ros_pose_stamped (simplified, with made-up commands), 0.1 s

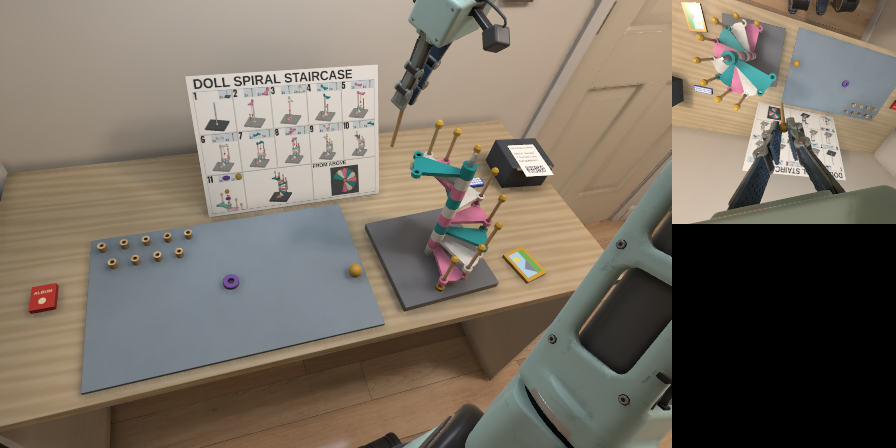R 508 -260 388, 21 7 -98, -28 96 1, 13. Base. Camera 62 152 770, 52 -37 -77, -47 -88 10
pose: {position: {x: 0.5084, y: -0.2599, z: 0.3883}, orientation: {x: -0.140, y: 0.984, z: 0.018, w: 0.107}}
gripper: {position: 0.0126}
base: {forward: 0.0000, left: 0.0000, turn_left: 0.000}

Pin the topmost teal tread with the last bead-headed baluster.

pose: {position: {x: 0.4937, y: -0.2985, z: 0.3973}, orientation: {x: -0.137, y: 0.985, z: 0.014, w: 0.106}}
gripper: {position: 0.0078}
base: {forward: -0.0001, left: 0.0000, turn_left: 0.000}
